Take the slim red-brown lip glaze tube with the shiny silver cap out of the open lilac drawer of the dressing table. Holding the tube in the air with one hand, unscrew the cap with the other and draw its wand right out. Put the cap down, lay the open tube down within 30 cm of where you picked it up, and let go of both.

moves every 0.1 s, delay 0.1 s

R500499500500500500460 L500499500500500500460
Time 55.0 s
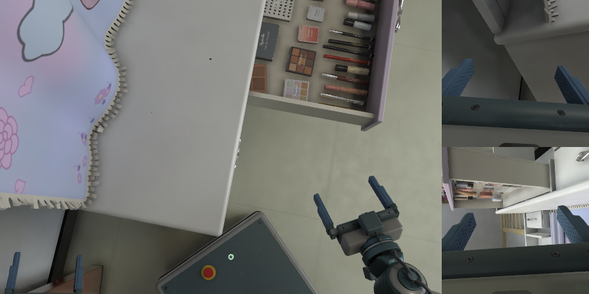C581 R566709266475551582405502470110e637645161 L412718231490543590591540491110e457686102

R501499502499501501460 L501500500500501501460
R502499506498504502460 L501500500499502503460
R504499512496508505500 L503502501499504506500
R506498520493514508460 L504503501498506509461
R508498528490519511478 L507504502497508513500
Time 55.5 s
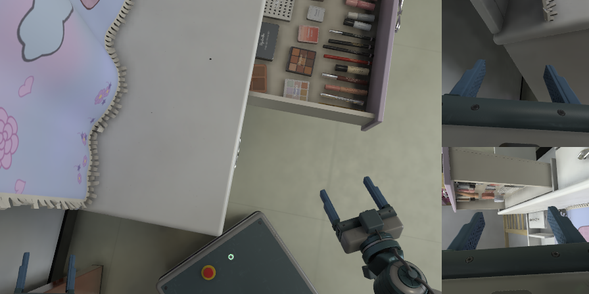C581 R566709268478552582403498475063e639647165 L412718231490543590589544488060e458686102

R511498536485524514500 L509505502497511517500
R512500543482528517500 L511506503496514521500
R514502547479531518500 L513508503496517525500
R514504549478533519500 L514508503496519527500
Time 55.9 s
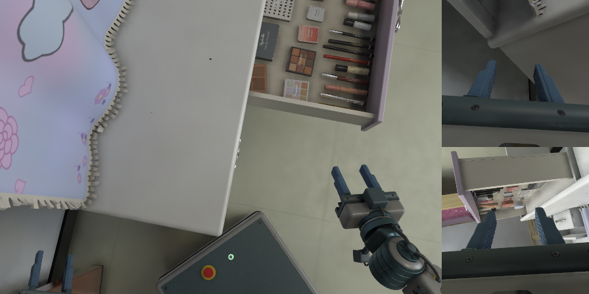C581 R569709277488560579401483497052e644652179 L414720232492545589580556479050e460687103

R514506549478534518500 L515509503496520528500
R514509549478534517500 L516509503497521529500
R514511549478534517500 L516509503498521529500
R514514548479535516500 L516508503498522529500
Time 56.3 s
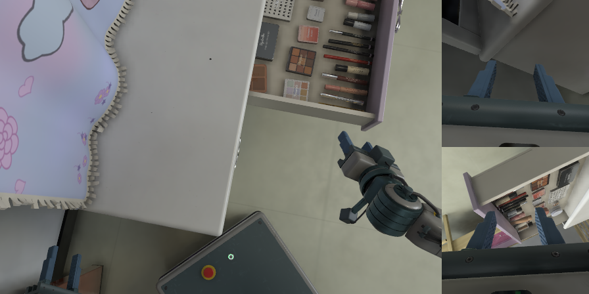C581 R574712294500578563415467542052e653653222 L420723233498547588549577460050e464688106

R513517548479536516500 L516507503499522529500
R512522548479536517500 L516506503499522529500
R511525548479536517500 L516506502500522529500
R511529548479537518500 L517506503501522529500
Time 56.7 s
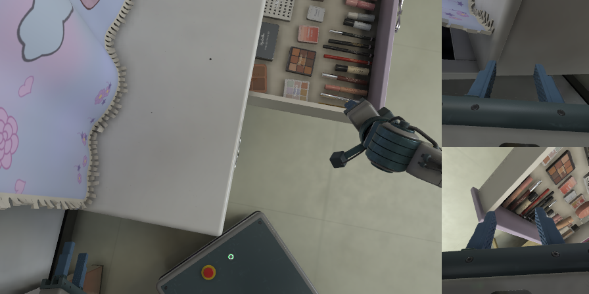C581 R578718310505591542445468577052e651650244 L425726234503548587512587452050e467689108

R510532547480537518500 L517505503502522529500
R509534546481536519500 L516505503502521527500
R507535545482534519500 L515504502502520525500
R506533541483530517500 L513503502502517521500
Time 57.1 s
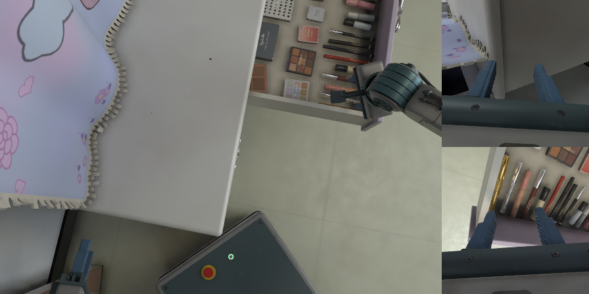C581 R582729325499598520485480597052e643657252 L430728235509549587474585455050e471690110

R504529535485526515500 L511503501502514518500
R503522527488520512500 L508502501502511513500
R501515519492515509500 L506501500502508510500
R501509511496509506500 L504500500501505506500
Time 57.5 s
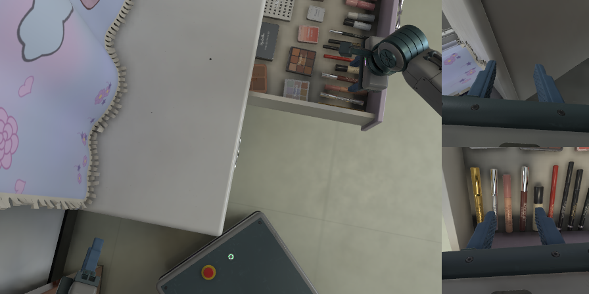C581 R583738336486599505515497599052e634664257 L433729236513549586452579462050e472691112

R500504505498505503500 L502499499
hold
hold
R500498500
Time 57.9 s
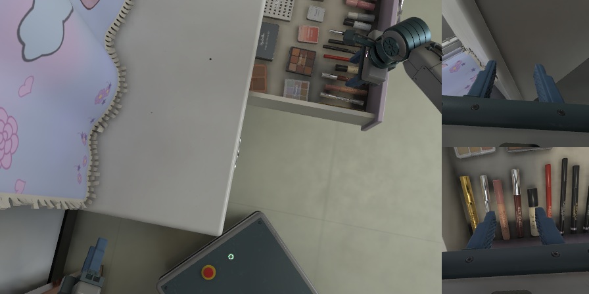C581 R584740338483598503521500598052e633665258 L434729236513549586448577464050e473691112

hold
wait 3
R500497498 L499498498
hold
R500497498
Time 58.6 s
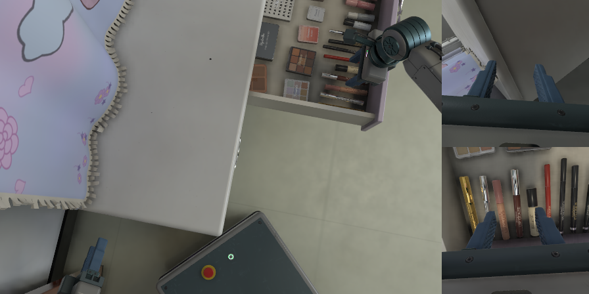C581 R584740338483598503521500598052e633665258 L434729236513549586448577464050e473691112

L500499498
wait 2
R500499499500500500463
R501501499
R502504499501500501500
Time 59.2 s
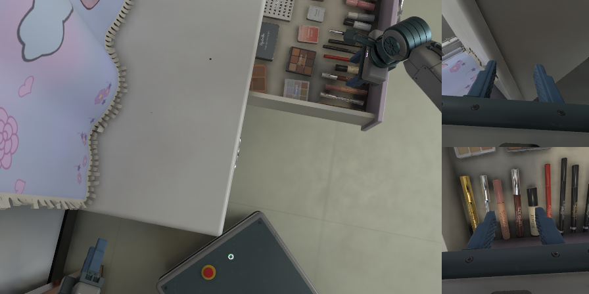C581 R584740338483598503521500598052e633664258 L434729236513549586448577464050e473691111

R503508499501500502500
R505511498501500503500
R505513498501500504500
R505514499
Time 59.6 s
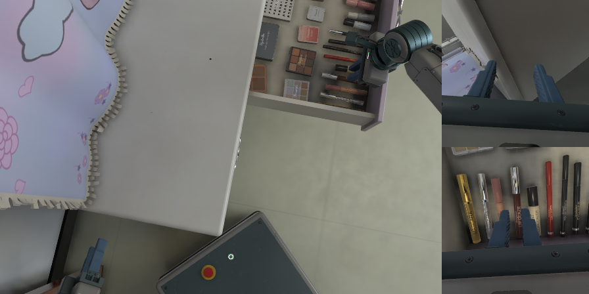C581 R585743338480598504521500598015e633665257 L434729236513549586448577464050e473691111

R505515499501500503500
R504515499
R503514499501500502500
R501514499
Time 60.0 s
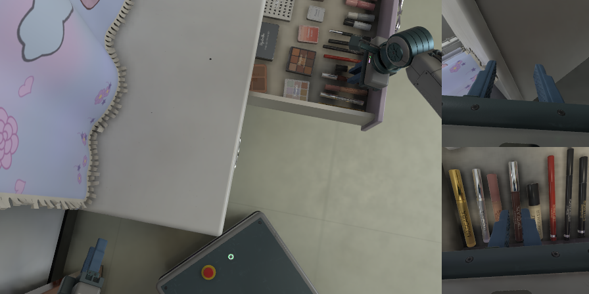C581 R586749338477597505521500598015e632667256 L434729236513549586448577464050e473691111

R500513499
R500512499
R500510499
R500508499
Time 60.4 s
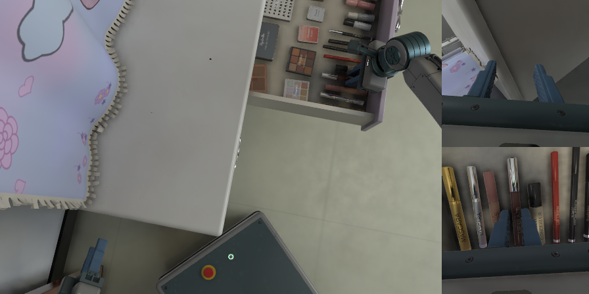C581 R587753338477597505521500598015e629669256 L434729236513549586448577464050e473691111

R500505499
R500502499
R500500499
hold
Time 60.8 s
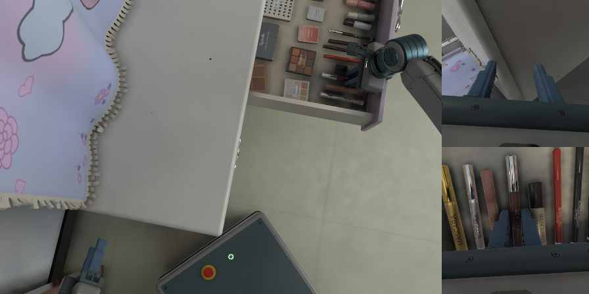C581 R587755338477597505521500598015e628670256 L434729236513549586448577464050e473691111

R500499499500500500485
hold
R500498499
hold
hold
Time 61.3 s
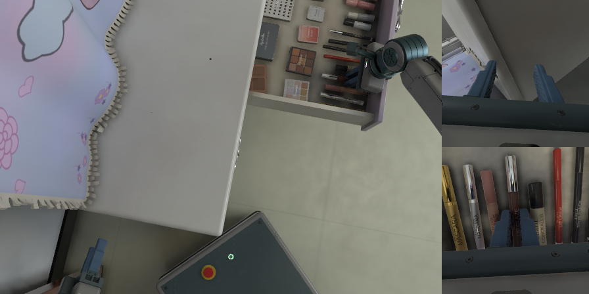C581 R587755338476597505521500598012e628670256 L434729236513549586448577464050e473691111

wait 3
R500496499 L500497499
R500491499e500493500 L500492499e499493500
R500483499e500485500 L500484499e499484500
R500474499e500476500 L500475499e499476500
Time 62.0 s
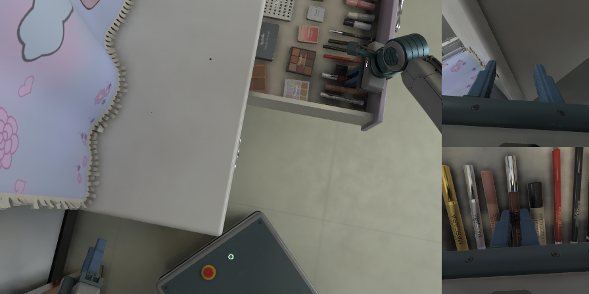C581 R587753338477597505521500598012e629669256 L434727236513549586448577464050e473689111

R500466499e503470500 L500467499e499472499
R499464499e503469500 L499465499e498471499
R499466499e502470500 L499467498e499471499
R499468499e501471500 L500469498e499471499
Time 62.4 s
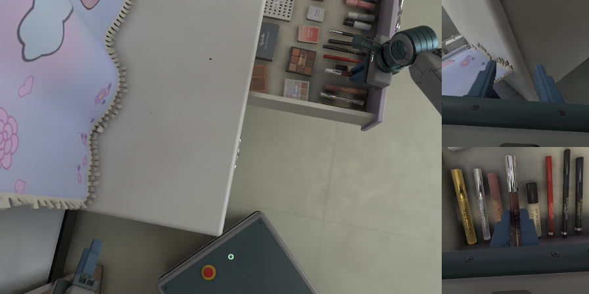C581 R587743338477597505521500598012e629659256 L434717236513549586448577464050e472681111

R500470499e500472500 L500471499e500472500
R500471499e500472500 L500471499e500472500
R500471499e500472499 L500471499e500472500
R500471499e500472499 L500471499e500472500
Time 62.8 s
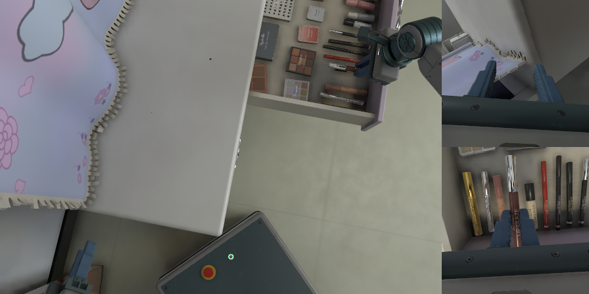C581 R587734338477597505521500598012e629650256 L434708236513549586448577464050e472672111

R500474499e498474499 L500474499e500472501
R500480499e496479499 L500481499e501475501
hold
hold
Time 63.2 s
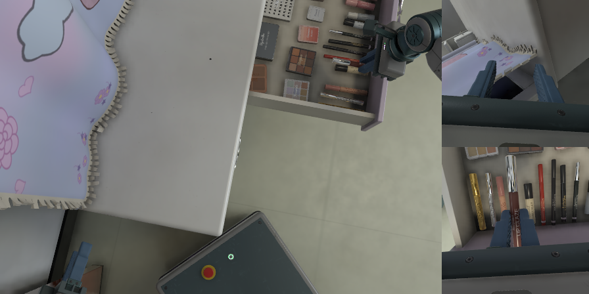C581 R587728338476597505521500598012e629644256 L434702236513549586448577464050e472665111

hold
hold
R496497495 L501498499502502502500
R492496490500498501500 L503498499503504503500
R485495482499497502500 L506498498505507507500
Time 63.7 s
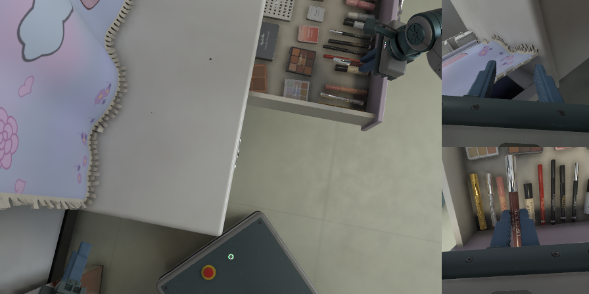C581 R586727338476597505521500598012e628643255 L434701236514549586447577465050e473663111

R478493475498495503500 L509497498508510510500
R469491465496493504500 L514496499511514515500
R461490457495491505500 L517495499514518518500
R455489450495490506500 L521495499517521522500
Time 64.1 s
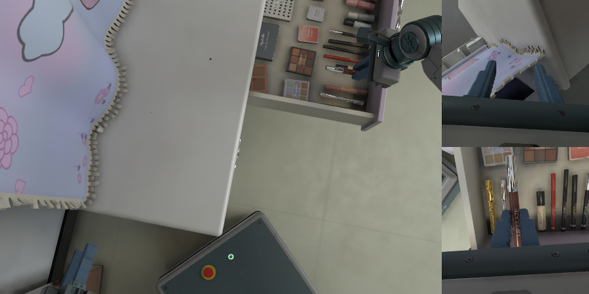C581 R581726332474597502516502599012e629643252 L437701236517544588437574475050e473663111

R451488446495490507500 L523495498519524524500
R450487444494489507500 L525495498521525526500
R449487443494489507500 L526495498522526527500
R449487443494489507500 L527495498523526528500
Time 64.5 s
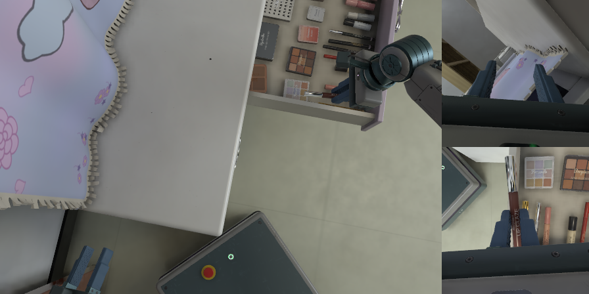C581 R564723314467594492504509600012e628648243 L445699236531532589417554510050e474664112

R449488443494489507500 L527495497523526528500
R449488443494489507500 L527495497523527528500
R449487443494488507500 L527496496523527528500
R449487443494488507500 L528496496523527528500
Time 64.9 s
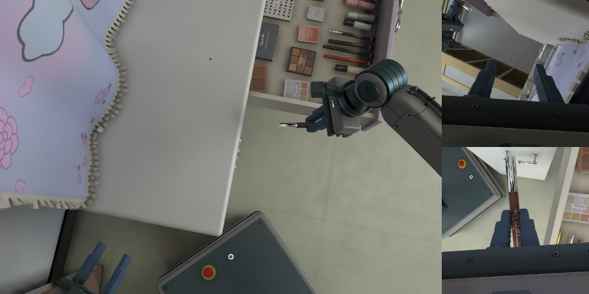C581 R548719296462591482491515598012e622655234 L453698236549522585413521544050e474665115

R449487443494488507500 L528497496523527528500
R450487443494489507500 L527497496523527529500
R450487444494489507500 L527498495523527528500
R450487444494489507500 L527499495523527528500
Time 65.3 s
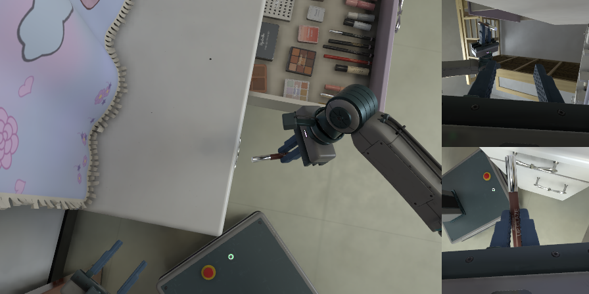C581 R532716279458586472477520595012e609663222 L462697235565520573429482568050e474667121

R450487444494489507500 L526500495523527528500
R450487443494489507500 L526500495523527529500
R451487443495489507500 L525500495522527529500
R452487445495489506500 L524500495521527528500
